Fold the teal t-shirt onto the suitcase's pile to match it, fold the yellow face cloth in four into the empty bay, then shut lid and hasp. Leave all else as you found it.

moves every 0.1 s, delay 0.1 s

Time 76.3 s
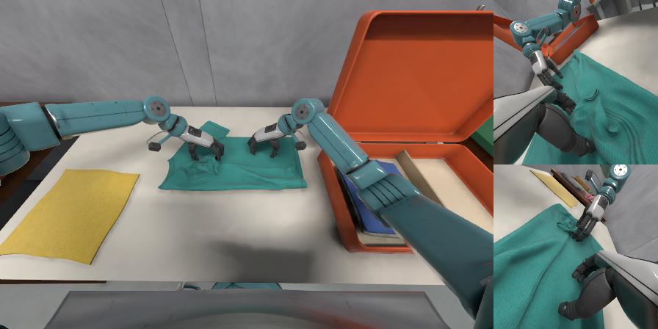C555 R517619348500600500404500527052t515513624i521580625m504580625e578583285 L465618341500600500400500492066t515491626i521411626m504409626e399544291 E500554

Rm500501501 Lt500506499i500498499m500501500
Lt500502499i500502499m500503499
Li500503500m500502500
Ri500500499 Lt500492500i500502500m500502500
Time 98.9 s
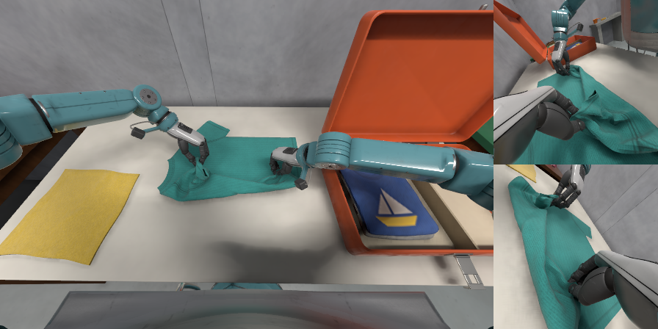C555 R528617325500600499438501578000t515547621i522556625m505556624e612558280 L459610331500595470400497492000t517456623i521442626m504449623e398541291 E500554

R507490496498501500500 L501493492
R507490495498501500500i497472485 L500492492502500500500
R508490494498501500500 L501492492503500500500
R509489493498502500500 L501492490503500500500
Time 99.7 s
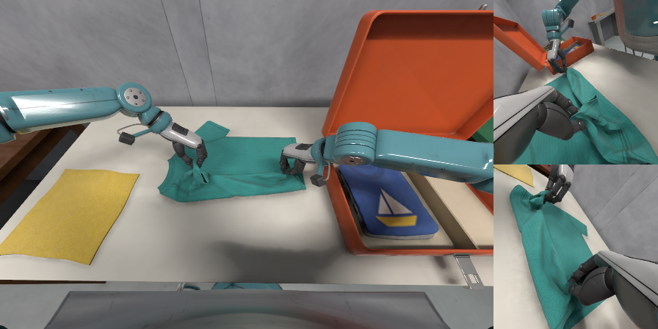C555 R535608320500600494441505581000t515547621i522556625m505556624e618553276 L460604324499598479400498492000t517456623i521442626m504449623e390536285 E500554

R510496488496502500500 L501493487503500500500e491491491
R510496487496502500500e508492492 L501493487504500500500
R509496485495502500500 L501494487504501500500
R509496484495502500500 L501495486504501500500
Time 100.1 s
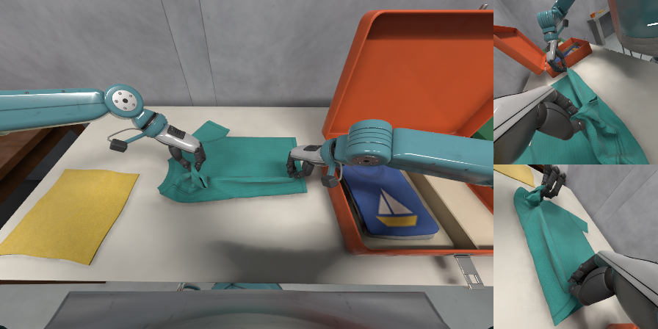C555 R539606314500599488443509582000t515547621i522556625m505556624e621550273 L461601318500599484400498492000t517456623i521442626m504449623e386533281 E500554

R508498483495502499500 L501496486503501500500
R507499483495501499500 L501496486503501500500
R505499485495501500500 L501497486503501500500
R504500486496501500500 L501496487504502499500
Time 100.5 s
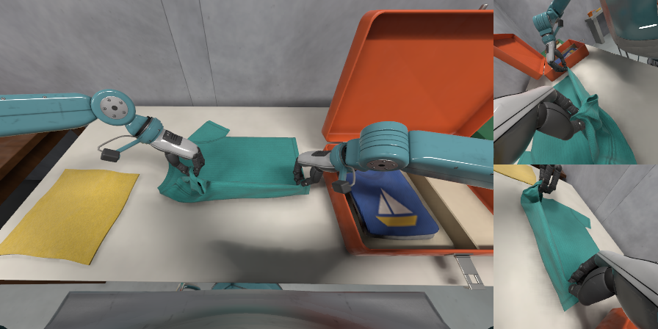C555 R543605307500598482445515582000t515547621i522556625m505556624e624548269 L461599313499599490400499493000t517456623i521442626m504449623e383531277 E500554

R503503487497500500500t506530481 L501497487504502499500
R502505487497499500500 L501497487503501500500
R501506488497499500500 L501498488502501500500
R501507488497499500500 L501498489502501500500e496495494
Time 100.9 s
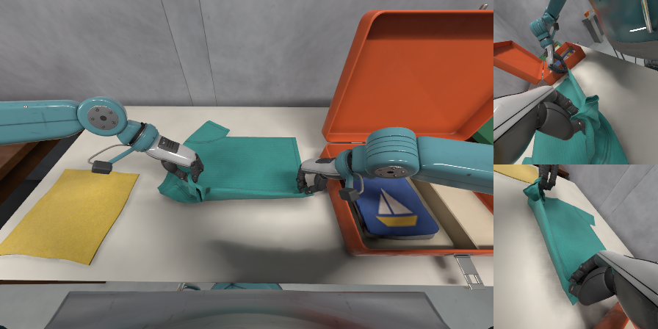C555 R544606301499597477445519581000t515547621i522556625m505556624e626548266 L462597307500600495400500495000t517456623i521442626m504449623e380531273 E500554

R500507489497499500500 L500499490502501500500
R500507491498499501500 L501499490503501500500
R500507492499499501500 L501500491
R499506494499499500500 L500500494501501500500
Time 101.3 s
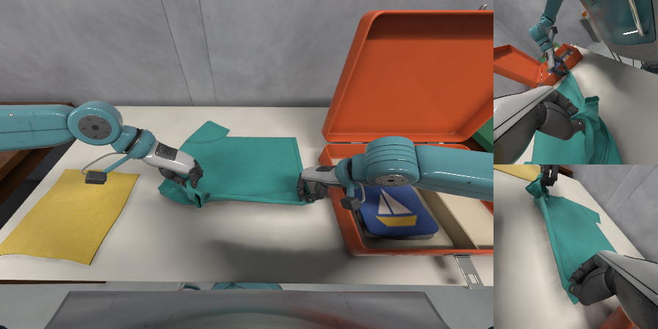C555 R544609296499596473444522580000t515547621i522556625m505556624e627549264 L462597302500600500400500497000t517456623i521442626m504449623e378529270 E500554

R499504496 L500500497
hold
hold
hold
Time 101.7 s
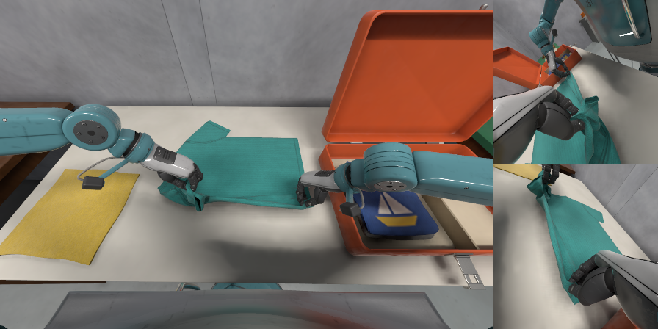C555 R544611294500596472443523579000t515547621i522556625m505556624e626550264 L462597301500600500400500497000t517456623i521442626m504449623e378530270 E500554

L500500500501500500500
R500500501 L500500501
R500500502500501500500 L499500504499500500500
R500499503499502500500 L499500507498499500500
R501500504499502499500 L499500509
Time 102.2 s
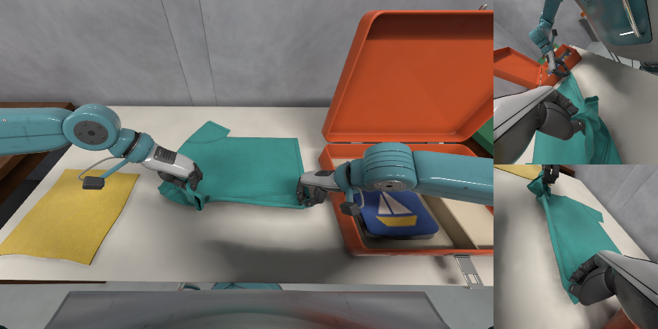C555 R544611295499596472444523579000t515547621i522556625m505556624e626550265 L462597302500600500400500497000t517456623i521442626m504449623e378530270 E500554

R500500505499502499500 L500500510498500500500
R500500506500503499500 L499501511498500500500
R500500506500503499500 L499502512498499500500
R501500506499503499500 L499502512498499500500
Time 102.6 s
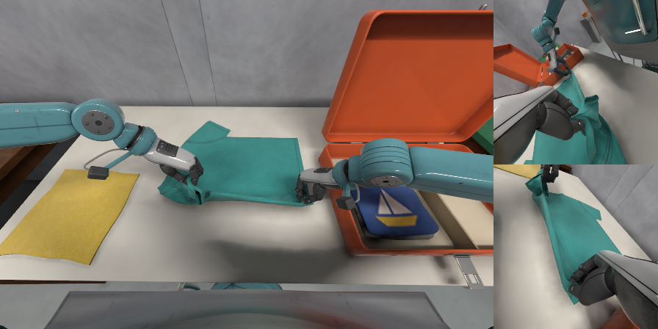C555 R544610297499596471447524582000t515547621i522556625m505556624e625550266 L462597306500600497400500496000t517456623i521442626m504449623e380530273 E500554

R500500506499504499500 L499502513498499500500
R500500507499504499500 L499503514497499500500
R500500507499504498500 L499504515497499501500
R501500507499504498500 L498504515497499501500e508499510
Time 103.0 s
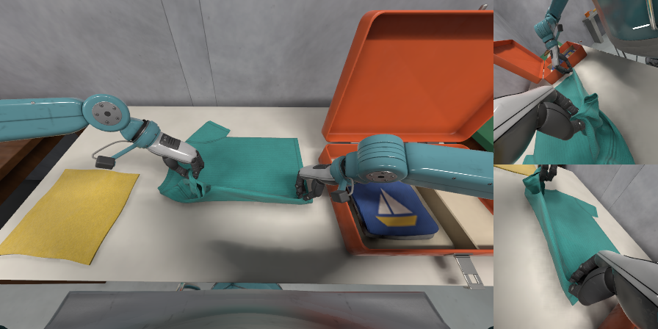C555 R544610300499595470451526583000t515547621i522556625m505556624e624550268 L461598311500600493400500495000t517456623i521442626m504449623e382531276 E500554

R500500507499504499500 L499504515497499500500
R500500507499504499500 L499504515497499500500
R500501507499504498500e496497506 L499505514496499500500
R500501507499504498500 L498506515496499500500
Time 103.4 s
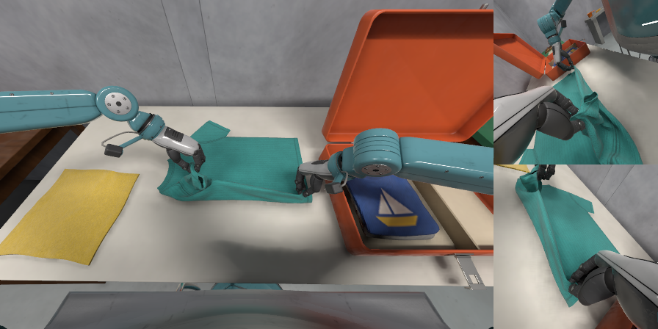C555 R544610302499595468457528586000t515547621i522556625m505556624e623550270 L461600317500599489400499494000t517456623i521442626m504449623e385532280 E500554

R500502506499504499500 L498506515496500500500
R500503506499504499500 L499508514496500500500
R501503507498504498500 L500508513496500501500
R500503507498504498500 L499508513496500501500
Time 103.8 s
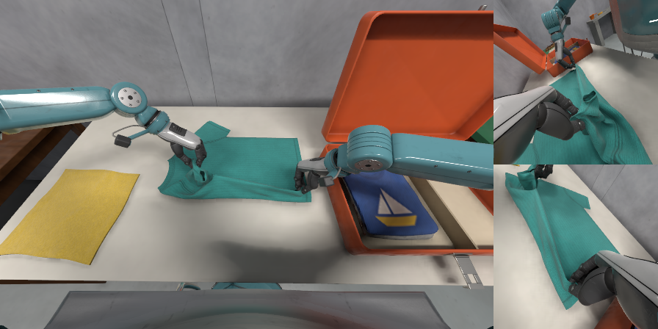C555 R544612306500594466464531588000t515547621i522556625m505556624e620551273 L460603324500598482400499493000t517456623i521442626m504449623e391536285 E500554

R500503506499504499500 L499509513496499500500
R500503505499504499500 L499509512496499500500
R500503505499503499500 L499509510497500500500
R500504505499503499500 L499508510497500500500
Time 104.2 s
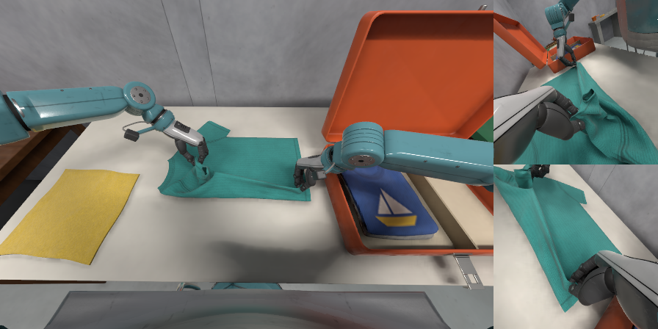C555 R544613308499594465469533589000t515547621i522556625m505556624e619551275 L460607328500597476400498493000t517456623i521442626m504449623e394538288 E500554

R500504504499503499500 L499508509497499500500
R501503504499503499500 L500507508498500501500
R501502503499502499500 L499507507498500501500
R500502502499502499500 L499506506498500500500
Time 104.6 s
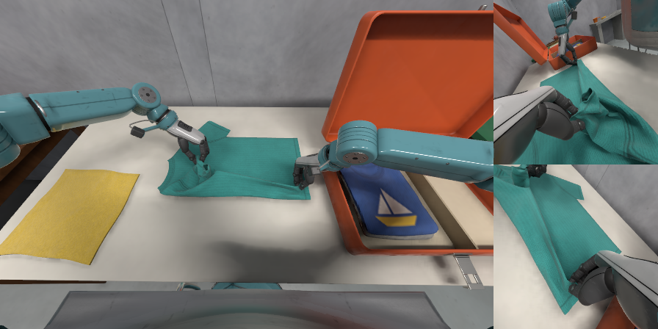C555 R544614310499593463473535590000t515547621i522556625m505556624e618552276 L460610332499596472400497493000t517456623i521442626m504449623e399542292 E500554

R500502502 L499504504
L500502502
hold
hold
